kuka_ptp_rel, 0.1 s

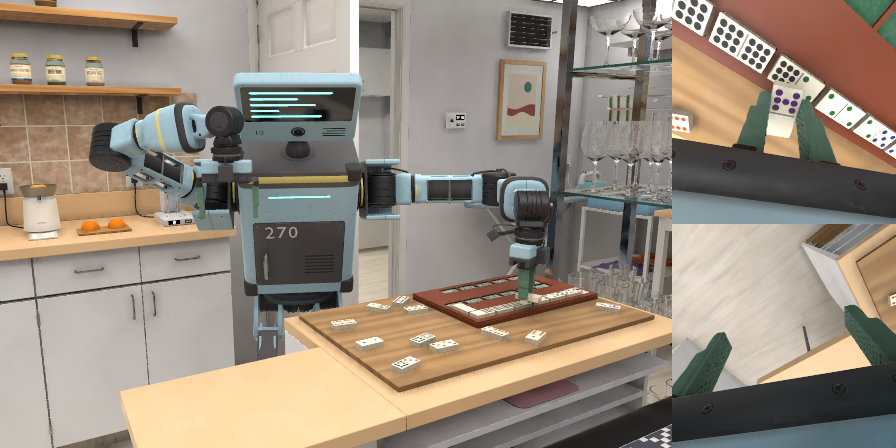R joints 149 42 -92 114 -59 98 -107, 396 -173 263, 0 0 -100, 0 100 0, 110. L joints 123 76 -98 90 92 -90 58, 477 520 69, 0 0 -100, -70 72 0, 26. Torso joints 415. Base. Camera 1668 -57 470, -98 10 -18, 11 99 -1

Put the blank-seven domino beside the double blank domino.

L: PTP_REL {A1 -0.47, A2 0.34, A3 0.67, A4 2.66, A5 -0.21, A6 -0.13, A7 -6.51}
L: GRIP(14.7)
